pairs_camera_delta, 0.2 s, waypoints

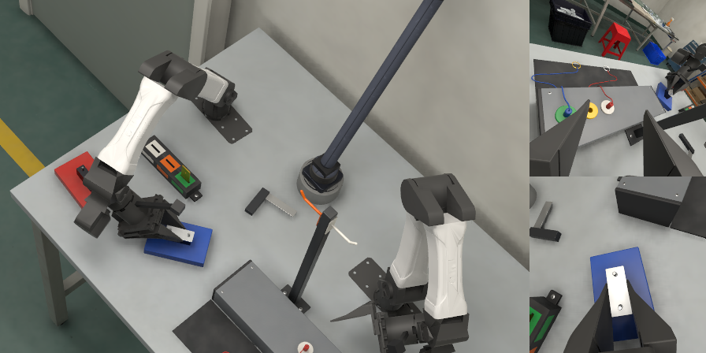R -179 118 1851, 51 54 67, -20 83 -52, 25. L 144 315 1692, -96 17 22, -15 -98 11, 75. Camera 1709, 14 -51 -85

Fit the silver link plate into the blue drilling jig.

R: position x=+0 y=+1 z=+1 rotation rx=-0.2 ry=-0.2 rz=+0.0 grip=+35 | L: position x=+0 y=+0 z=+0
